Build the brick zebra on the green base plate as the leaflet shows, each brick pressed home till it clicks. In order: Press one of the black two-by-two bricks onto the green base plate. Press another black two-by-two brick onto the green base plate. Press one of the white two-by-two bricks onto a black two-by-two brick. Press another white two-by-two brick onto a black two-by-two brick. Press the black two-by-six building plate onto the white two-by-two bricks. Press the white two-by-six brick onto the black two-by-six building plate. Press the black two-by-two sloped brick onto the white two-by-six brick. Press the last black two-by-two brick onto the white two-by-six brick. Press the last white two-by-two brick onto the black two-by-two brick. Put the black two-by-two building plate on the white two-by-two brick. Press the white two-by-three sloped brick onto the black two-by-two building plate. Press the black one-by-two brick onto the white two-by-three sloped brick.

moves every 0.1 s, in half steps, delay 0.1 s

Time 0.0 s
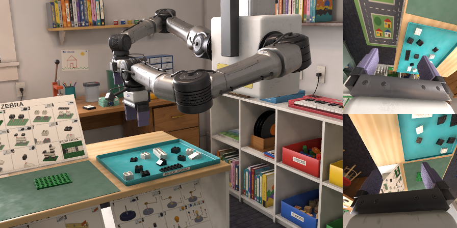C513 R443570687500600500549500413094e490504750 L467587590500600500451500587094e514549523

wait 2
L500502500
R500502500e497494500 Le501496501
Re494490500 Le503492500
Re494488500 Le503488500
Re493488501 Le503488500
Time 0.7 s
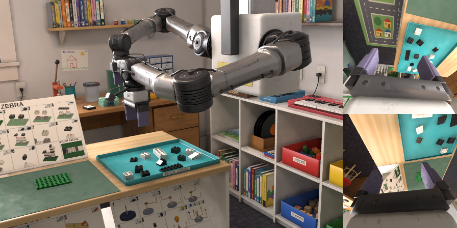C513 R442570687500600500549500413094e489502750 L467587590500600500451500587094e514548524

Re492486500 Le504486501
Re492484500 Le504484501
Re492486500 Le504484501
Re492486500 Le506484503
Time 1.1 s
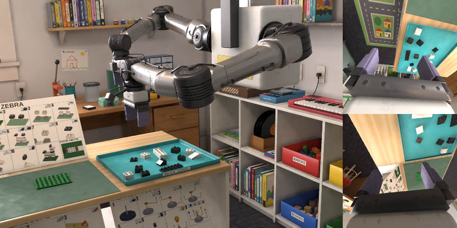C513 R443571687500600500549500413094e488500751 L467587590500600500451500587094e515545524

Re490486501 Le506482503
Re490486501 L500502500e506480503
Re492488500 Le506480503
Re492488500 Le504482504
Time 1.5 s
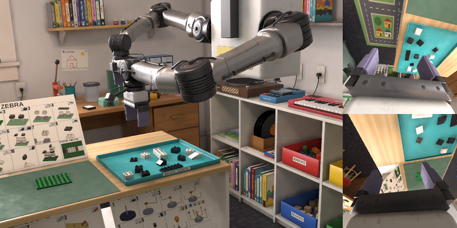C513 R443571687500600500549500413094e485497751 L467587590500600500451500587094e516541524

Re493490501 Le504482504
Re494492500 Le504480504
Re494494500 Le506482506
Re494492500 Le506480506
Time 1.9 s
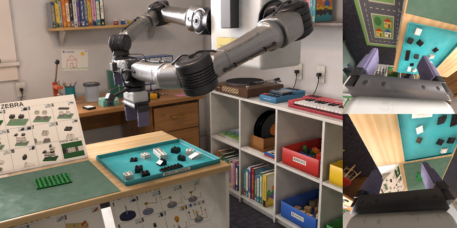C513 R443571687500600500549500413094e484495751 L467587590500600500451500587094e517537525

Re497494500 L500498500e506478506
R500498500e497496500 Le504482504
Re499496499 Le503486503
Re499496499 Le503490503
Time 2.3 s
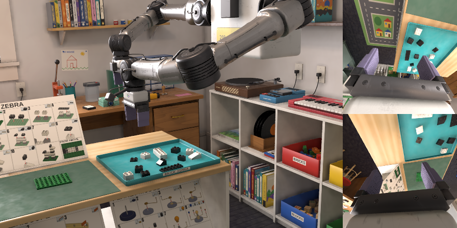C513 R443570687500600500549500413094e483494751 L467587590500600500451500587094e518532527

L500498500
hold
hold
hold
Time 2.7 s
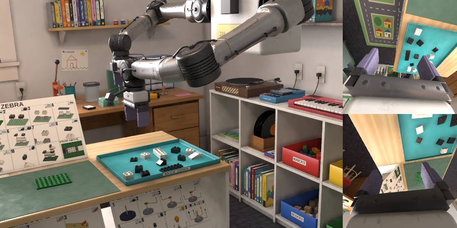C513 R443571687500600500549500413094e483493751 L467587590500600500451500587094e518531527

hold
hold
R509506497500490500500 L510500490
R520518495500480500500 L520500478
R538534488500470500500 L534500458
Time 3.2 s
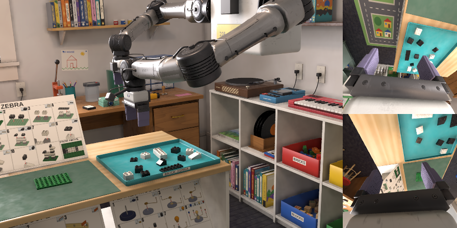C513 R443571687500600500552500414094e483493751 L467587589500600500451500587094e519531526

R551546483500464500500 L546498444
R562554481500462500500 L557498430
R569560479500462500500 L563498424e560486424
R571562478500464500500 L564498420
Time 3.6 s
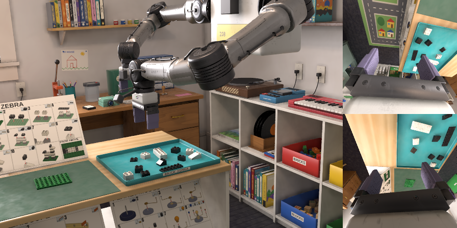C513 R453580684500600500572500430094e483498751 L477587578500600500451500587094e528531514

R571562478500464500500 L564498420
R572564479500462500500 L566500421
R572564479500462500500 L566498421
R571562478500462500500 L566498421
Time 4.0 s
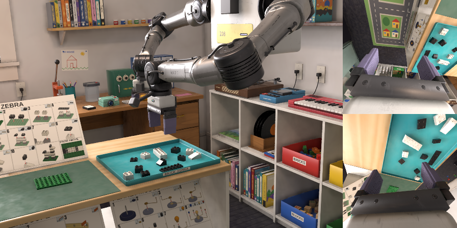C513 R469594679500600500588500453094e486512750 L491586560500600500451500587094e543529498

R571560478500462500500 L564498423
R565556481501462499500 L559498428e580474455
R557550484500464500500 L550498437e570474465
R538536488500468500500 L536500454e553482476
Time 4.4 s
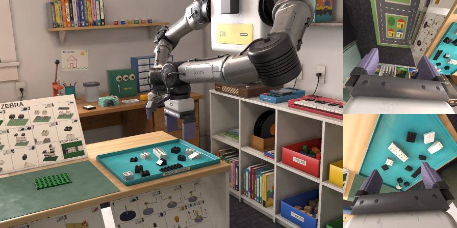C513 R484607674500600500598500481094e491527748 L505586544500600500451500587094e562524487

R526522495500476500500 L523500472
R511510497500488500500 L510500487
hold
hold
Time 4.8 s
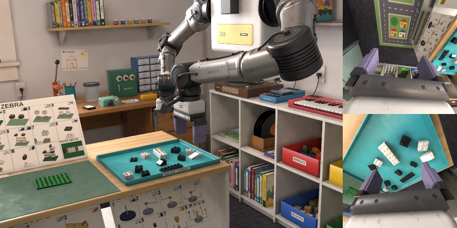C513 R491613672500600500600500499094e494533747 L511586536500600500451500587094e570522483

R499500501500500500500
hold
R500500500 B500498504
B500495510
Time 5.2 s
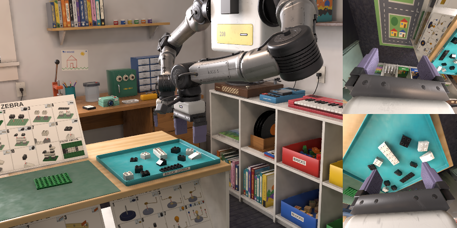C513 R491613672500600500600500499094e494533747 L511586536500600500451500587094e570522484

B500491518
B500487526
B500483533
B499479540
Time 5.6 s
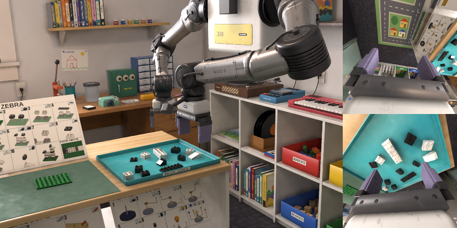C513 R486613671500600500600500506094e486534746 L514586536500600500445500584094e576522487

B498476546
B497472552
B495468558
B493465564
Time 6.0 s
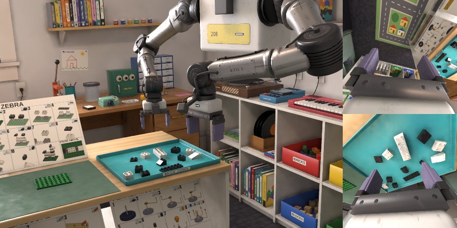C513 R475613668500600500598500520094e466534742 L523586539500600500434500575094e590522498

B491462568
B488459572
B485457576
B482456578
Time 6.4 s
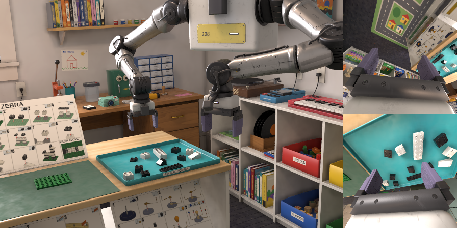C513 R463613664500600500591500540094e438534734 L537586548500600500419500559094e610522521

B478455580
B474455582
B471456584
B469458583
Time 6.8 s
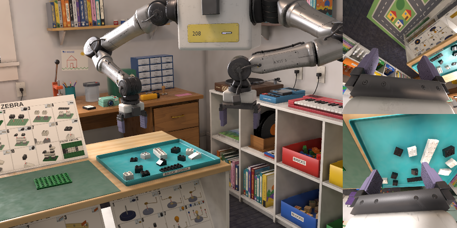C513 R453613660500600500579500562094e411534722 L553586566500600500407500538094e630522557

B467461582
B465464581
B465467580
B464471577
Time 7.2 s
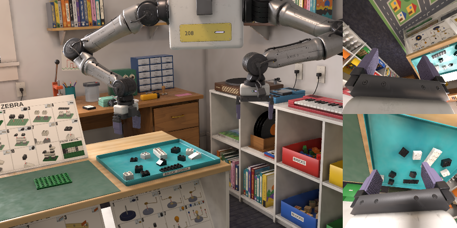C513 R448613657500600500561500579094e392534706 L569586591500600500401500513094e646522601

B464476573
B466479570
B468482565
B470485560
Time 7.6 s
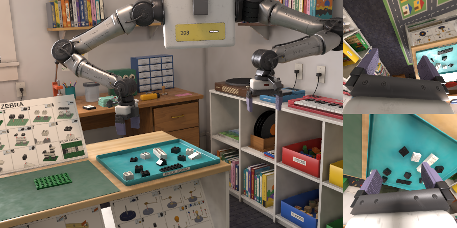C513 R450613655500600500540500592094e382534687 L583586620500600500401500489094e655522654

B473488555
B476491549
B479493543
B483495535
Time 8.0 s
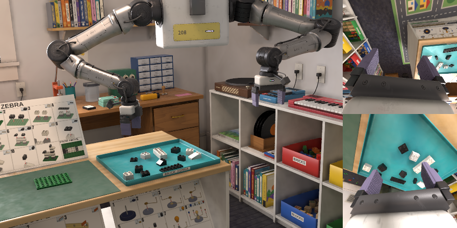C513 R453613654500600500527500596094e382534678 L590586638500600500403500475094e656522679

B487497528
B490498521
B493499514
hold
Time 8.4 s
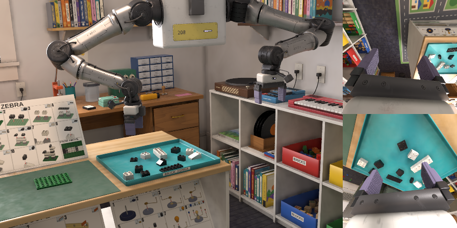C513 R456613654500600500519500598094e383534671 L593586649500600500405500468094e656522697

hold
hold
hold
hold
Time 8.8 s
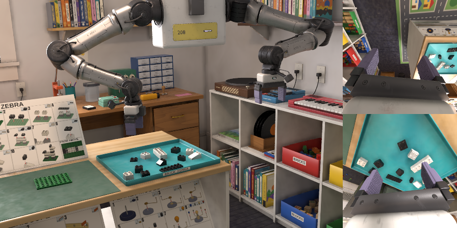C513 R456613654500600500519500598094e383534671 L594586650500600500406500467094e656522699

R502508490500496500460
R504516473500492500460
R509528455500488500460
R512538441500484500460
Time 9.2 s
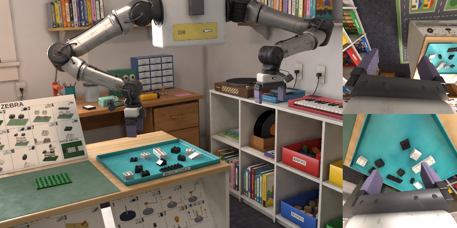C513 R457617649500600500513500599083e385537669 L594586650500600500406500467094e656522699

R513548425500482500463
R515552418500484500500
R515552424500484500500
R512548438500484500500
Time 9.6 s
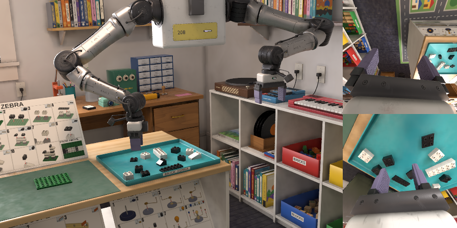C513 R460626634500600500502500600051e391544666 L594586650500600500406500467094e656522699

R507538459497486500500
R503528480497490500500
R499514493500494500500
R500504497
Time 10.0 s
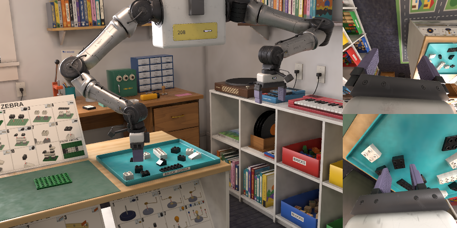C513 R461634627500600500493500600046e398550663 L594586650500600500406500467094e656522699

hold
hold
R499510501
R499522499
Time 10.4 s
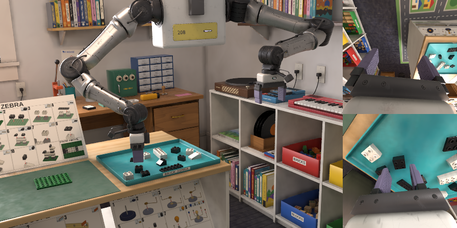C513 R461634626500600500492500600046e398551662 L594586650500600500406500467094e656522699

R500532500
R500536500
R499532501
R499524501
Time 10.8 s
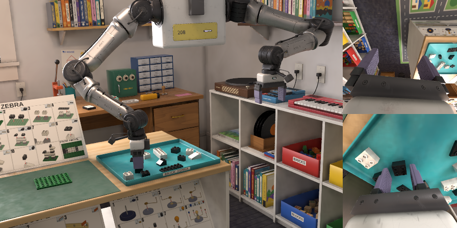C513 R461642626500600500492500600046e400554663 L594586650500600500406500467094e656522699

R500516500
R501510499
hold
hold
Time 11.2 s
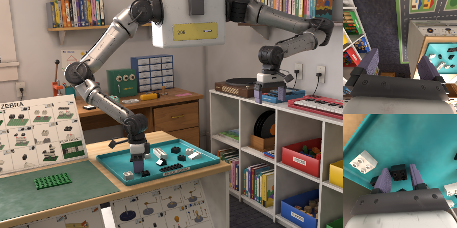C513 R461645626500600500492500600046e402556664 L594586650500600500406500467094e656522699

R500500500500502500460
R500500500500502500460
R500500500500500500460
hold
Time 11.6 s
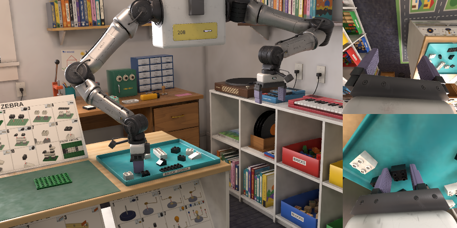C513 R461645626500600500493500600037e402556664 L594586650500600500406500467094e656522699

R500500500500500500463
hold
hold
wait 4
R499486501
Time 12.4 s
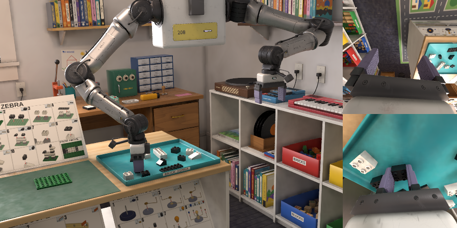C513 R461645626500600500493500600031e402556664 L594586650500600500406500467094e656522699

R494470500
R477454494500496500500
R456446490500492500500
R429450485500488500500
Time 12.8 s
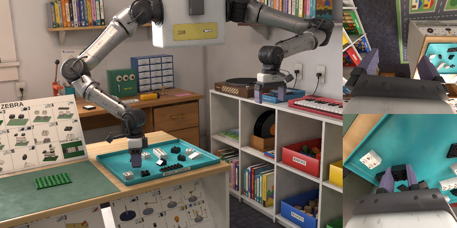C513 R456636625500600500490500599031e396548663 L594586650500600500406500467094e656522699

R410460482500486500500
R400472481500486500500
R397482481500488500500
R397486481500488500500
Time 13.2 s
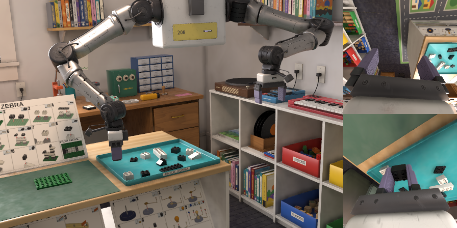C513 R438629622500600500481500598031e388536662 L594586650500600500406500467094e656522699

R398486479500486500500
R397488481501486501500
R397488481501486501500
R396488479500486500500
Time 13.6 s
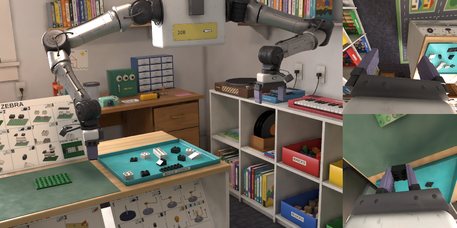C513 R416627617500600500471500596031e382523663 L594586650500600500406500467094e656522699

R398490479499486501500
R405492481499486501500
R420498484500486500500
R445504490500488500500
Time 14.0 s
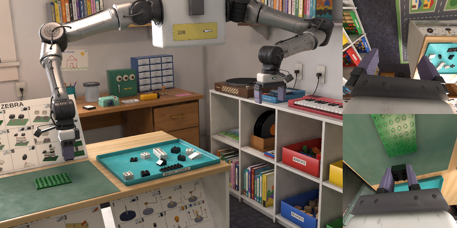C513 R394625613500600500461500592031e380516663 L594586650500600500406500467094e656522699

R470512495499492501500
R489510497499494501500
R497504500500498500500
hold
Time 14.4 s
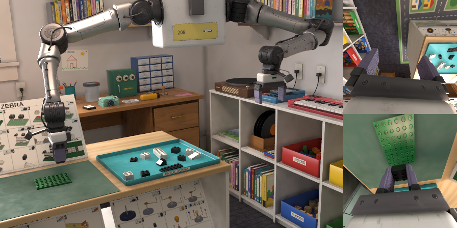C513 R388626612500600499456500590031e380517663 L594586650500600500406500467094e656522699

hold
R500512500
R500528500
R500552500
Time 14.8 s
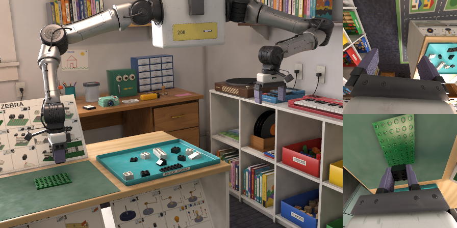C513 R388629612500600500456500590031e381520663 L594586650500600500406500467094e656522699

R500566500
R500558500
R499538501
R497518500
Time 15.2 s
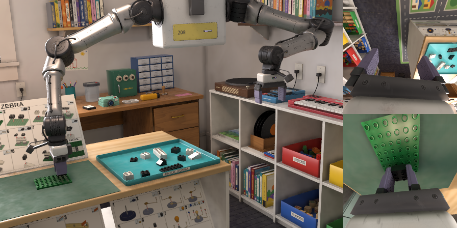C513 R388640612500600500456500590031e384529663 L594586650500600500406500467094e656522699

hold
hold
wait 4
R501504501
R501506501
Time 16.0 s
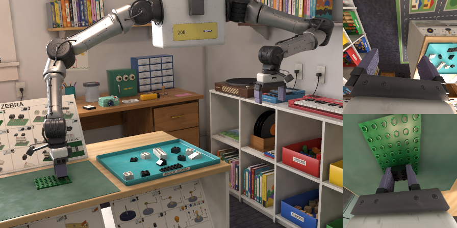C513 R388642612500600500456500590031e385532663 L594586650500600500406500467094e656522699

R500508500
R499508499
R500512500
R504518504
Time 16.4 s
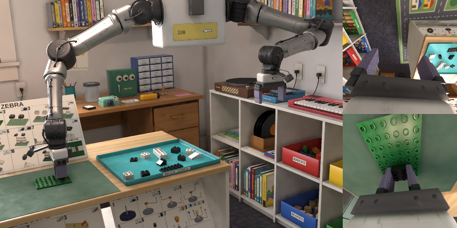C513 R388643612500600500456500590031e386533663 L594586650500600500406500467094e656522699

R504518504
hold
hold
R503508503
R501502501500500500516
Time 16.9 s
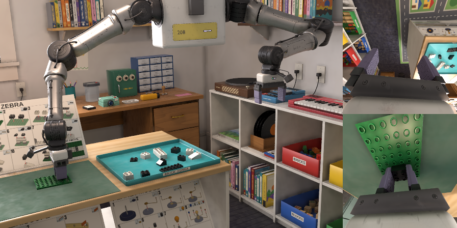C513 R388644612500600500456500590031e386534663 L593586650500600500406500467094e656522699

R500500500
hold
hold
hold
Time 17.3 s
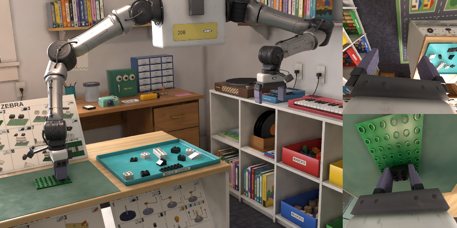C513 R388644612500600500456500590047e386534663 L594586650500600500406500467094e656522699

hold
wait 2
R501486501
R507472504
R524462516500496500500
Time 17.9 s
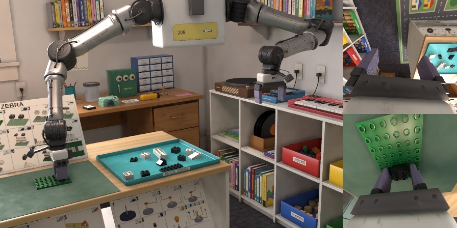C513 R388643612500600500456500590047e386533663 L594586650500600500406500467094e656522699

R551462532500492500500
R575470547500488500500
R589482556501488499500
R593492560501488499500
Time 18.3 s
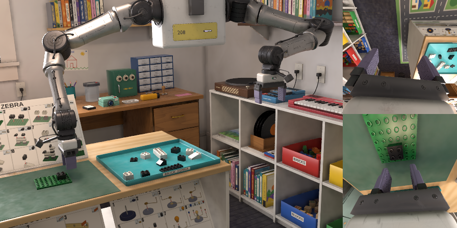C513 R398635618500600499451500587047e381523664 L594586650500600500406500467094e656522699

R594496559500488500500
R594496559500488500500
R594498559501488499500
R594498559501486499500
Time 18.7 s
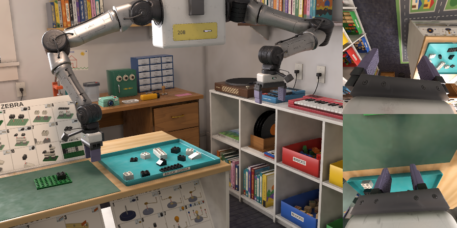C513 R419633631500600500443500582047e381523666 L594586650500600500406500467094e656522699

R594498559500486500500
R593498557500488500500
R593500557501488499500
R594500559501488499500
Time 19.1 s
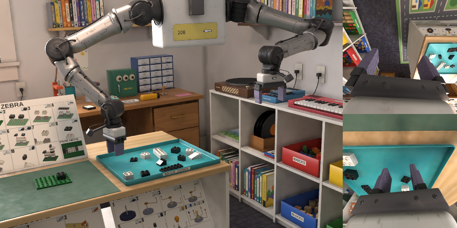C513 R439633644500600500435500576047e383532668 L594586650500600500406500467094e656522699

R594498559500488500500
R593498560500488500500
R593498557500486500500
R593498557500488500500
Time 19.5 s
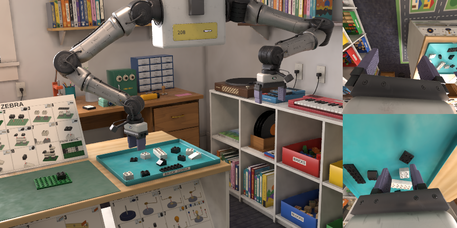C513 R460632657500600500429500570047e390546672 L594586650500600500406500467094e656522699

R594498559500488500500
R593498560500488500500
R591500559500486500500
R586502553500486500500
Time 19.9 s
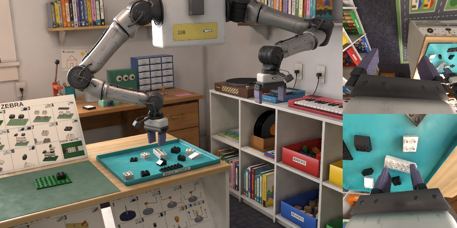C513 R480632670500600500422500563047e402561676 L594586650500600500406500467094e656522699

R575504545500488500500
R549510530500490500500
R525514517501492499500
R510510507
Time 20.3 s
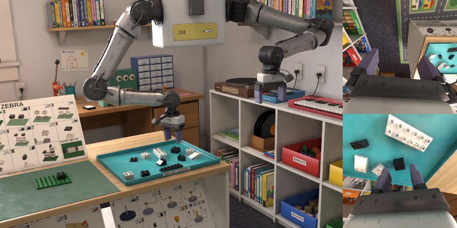C513 R496633680500600500417500555047e415572680 L594586650500600500406500467094e656522699

hold
R500500500500500500500
hold
hold
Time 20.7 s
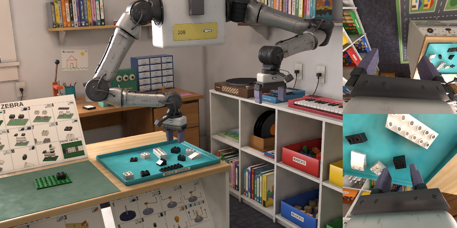C513 R497634681500600500416500554047e417573680 L594586650500600500406500467094e656522699

hold
R500510500
R499522499
R500532500500498500500
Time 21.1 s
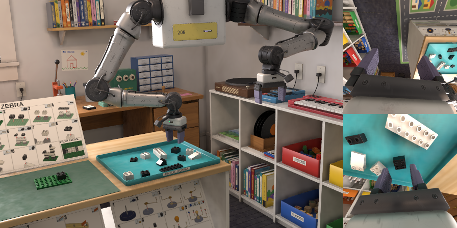C513 R497635681500600500416500554047e417573680 L594586650500600500406500467094e656522699

R500536500
R500534500
R500526500
R500516500
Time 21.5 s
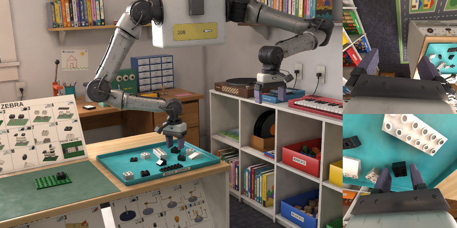C513 R497642681500600500415500553047e418574681 L594586650500600500406500467094e656522699

R500508500
hold
hold
R500500500500500500460
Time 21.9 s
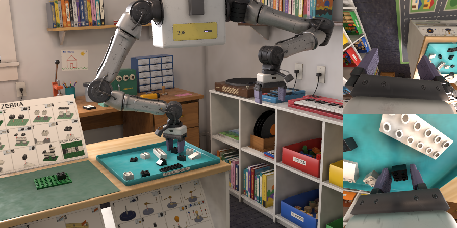C513 R497645680500600500415500553047e419574681 L594586650500600500406500467094e656522699

R500500500500500500460
R500500500500500500460
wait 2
R500500500500500500462
hold
